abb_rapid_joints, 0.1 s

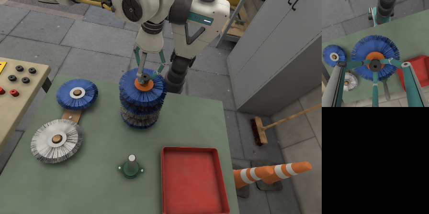R joints 112 51 -82 122 -70 102 -159, 368 -145 309, 0 0 -100, 62 79 0, 33, tips 0 -22 198, 20 11 199, -20 11 199. Torso joints 287. Base. Camera 785 -73 782, -54 3 -84, -22 96 17
MoveAbsJ [112.1,51.2,-82.1,121.7,-69.9,102.2,-158.5], vmax, fine, tool0;
g_MoveTo 32.5;
Set_thumb [0.0,-22.5,198.4];
Set_index [19.7,11.2,199.3];
Set_middle [-19.9,11.3,198.9];
Set_torso [287.5];
Set_base [0.0,0.0,0.0];

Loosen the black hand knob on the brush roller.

MoveAbsJ [112.1,51.2,-82.1,121.6,-69.9,102.3,-158.7], vmax, fine, tool0;
g_MoveTo 33.5;
Set_thumb [0.0,-23.5,198.4];
Set_index [20.9,11.3,199.4];
Set_middle [-21.0,11.4,199.0];
